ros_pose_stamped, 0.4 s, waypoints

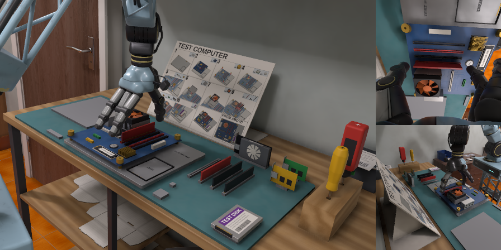R 584 279 88, 0 1 -100, -98 -22 0, 142, tips 0 -84 176, 30 124 157, 0 82 178, -30 125 157. Base. Camera 79 -598 514, 57 72 -39, 80 -59 8
pose: {position: {x: 0.5838, y: 0.2795, z: 0.0878}, orientation: {x: -0.781, y: 0.625, z: 0.002, w: 0.003}}
gripper: {position: 0.1422}
thumb: {thumb_x: 0.0000, thumb_y: -0.0837, thumb_z: 0.1762}
index: {index_x: 0.0303, index_y: 0.1239, index_z: 0.1573}
middle: {middle_x: 0.0000, middle_y: 0.0818, middle_z: 0.1783}
ring: {ring_x: -0.0303, ring_y: 0.1249, ring_z: 0.1566}
base: {forward: 0.0000, left: 0.0000, turn_left: 0.000}

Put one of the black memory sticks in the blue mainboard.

pose: {position: {x: 0.6386, y: 0.1346, z: 0.0850}, orientation: {x: -0.781, y: 0.624, z: 0.000, w: 0.001}}
gripper: {position: 0.1439}
thumb: {thumb_x: 0.0000, thumb_y: -0.0850, thumb_z: 0.1761}
index: {index_x: 0.0303, index_y: 0.1234, index_z: 0.1576}
middle: {middle_x: 0.0000, middle_y: 0.0816, middle_z: 0.1783}
ring: {ring_x: -0.0303, ring_y: 0.1250, ring_z: 0.1565}
